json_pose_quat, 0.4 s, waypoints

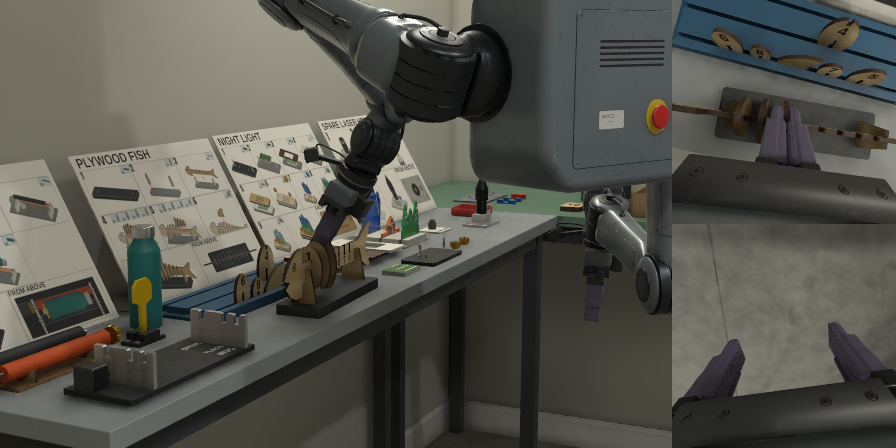R 324 -431 812, 9 -1 -100, 60 -80 6, 94. L 503 91 973, 44 24 -87, 50 -87 0, 5. Base. Camera -1063 1220 1321, 79 -59 -16, -60 -80 -1
{"right": {"position": [0.324, -0.431, 0.812], "rotation": [0.020, 0.947, 0.317, 0.040], "gripper": 0.094}, "left": {"position": [0.503, 0.091, 0.973], "rotation": [0.064, -0.934, -0.248, -0.251], "gripper": 0.005}, "base": [0.000, 0.000, 0.000]}

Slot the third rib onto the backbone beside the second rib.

{"right": {"position": [0.324, -0.430, 0.812]}, "left": {"position": [0.502, 0.091, 0.973], "gripper": 0.015}}
